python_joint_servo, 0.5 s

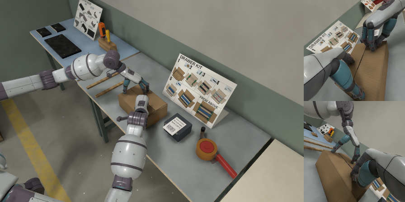R joints 75 45 -41 103 64 -41 -2, 841 -130 123, 37 33 -87, 66 56 50, 0, tips 18 54 148, 29 61 153, 5 61 153. L joints 94 23 -50 83 59 -74 0, 883 6 124, 2 -2 -100, -71 70 -3, 110, tips 24 7 154, 30 -121 155, 7 -127 154. Torso joints 390. Base. Camera 362 -809 1009, 44 55 -71, 78 -63 0
right.servo_j([1.310, 0.778, -0.709, 1.792, 1.109, -0.720, -0.027])
right.gripper.move(0.000)
right.move_thumb(0.018, 0.054, 0.148)
right.move_index(0.029, 0.061, 0.153)
right.move_middle(0.005, 0.061, 0.153)
left.servo_j([1.637, 0.405, -0.869, 1.442, 1.038, -1.292, 0.000])
left.gripper.move(0.110)
left.move_thumb(0.024, 0.007, 0.154)
left.move_index(0.030, -0.121, 0.155)
left.move_middle(0.007, -0.127, 0.154)
torso.move(0.390)
base.move(0.000, 0.000, 0.000)

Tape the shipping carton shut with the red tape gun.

right.servo_j([1.356, 0.807, -0.703, 1.779, 1.110, -0.771, 0.028])
right.gripper.move(0.027)
right.move_thumb(0.021, 0.029, 0.152)
right.move_index(0.030, 0.086, 0.155)
right.move_middle(0.005, 0.084, 0.155)
left.servo_j([1.630, 0.407, -0.871, 1.435, 1.035, -1.284, -0.008])
left.gripper.move(0.112)
left.move_thumb(0.018, 0.010, 0.153)
left.move_index(0.029, -0.123, 0.155)
left.move_middle(0.006, -0.122, 0.155)
torso.move(0.389)
